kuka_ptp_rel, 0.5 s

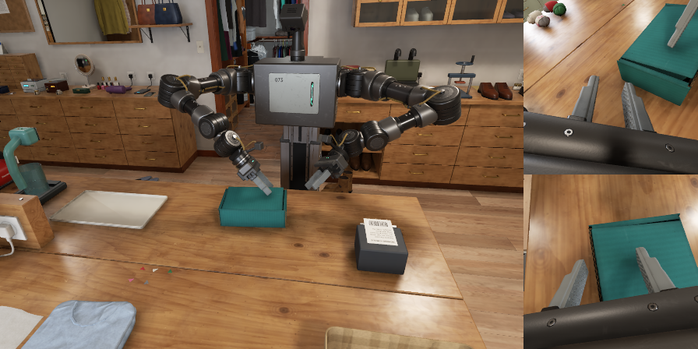R joints 97 26 -115 100 -24 10 -116, 545 -10 82, 5 69 -72, 96 16 22, 62. L joints 91 49 -118 126 1 -41 -116, 569 144 126, 73 -52 -44, -68 -60 -43, 30. Torso joints 745. Base. Camera 1479 243 638, -85 -25 -46, -27 96 -3

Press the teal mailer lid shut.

R: PTP_REL {A1 -0.48, A2 -0.80, A3 -0.81, A4 -1.05, A5 0.44, A6 0.39, A7 0.06}
R: GRIP(62.0)
L: PTP_REL {A1 7.27, A2 3.24, A3 -1.89, A4 1.18, A5 -10.26, A6 1.71, A7 35.53}
